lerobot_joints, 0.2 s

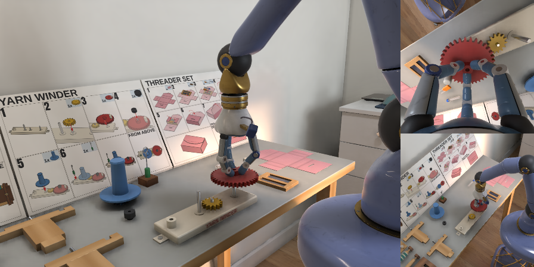R joints 0 12 -4 127 2 42 -24, 405 -21 85, 0 0 -100, 95 33 0, 15, tips 0 -15 145, 14 7 145, -14 8 145. Torso joints 493. Base. Camera 80 646 378, 51 -82 -26, -85 -52 -3
{"j1.pos": -0.4, "j2.pos": 11.9, "j3.pos": -4.4, "j4.pos": 126.7, "j5.pos": 1.6, "j6.pos": 41.6, "j7.pos": -24.1, "grip.pos": 11, "thumb_x.pos": 0.0, "thumb_y.pos": -15.0, "thumb_z.pos": 144.9, "index_x.pos": 13.8, "index_y.pos": 7.2, "index_z.pos": 144.9, "middle_x.pos": -14.1, "middle_y.pos": 7.7, "middle_z.pos": 145.3, "t1.pos": 492.9, "forward.pos": 0.0, "left.pos": 0.0, "turn_left.pos": 0.0}

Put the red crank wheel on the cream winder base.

{"j1.pos": -0.3, "j2.pos": 12.4, "j3.pos": -4.1, "j4.pos": 126.7, "j5.pos": 1.5, "j6.pos": 41.0, "j7.pos": -25.3, "grip.pos": 0, "thumb_x.pos": 0.0, "thumb_y.pos": -2.2, "thumb_z.pos": 138.5, "index_x.pos": -2.8, "index_y.pos": -1.8, "index_z.pos": 135.5, "middle_x.pos": 4.0, "middle_y.pos": -2.1, "middle_z.pos": 134.6, "t1.pos": 493.0, "forward.pos": 0.0, "left.pos": 0.0, "turn_left.pos": 0.0}
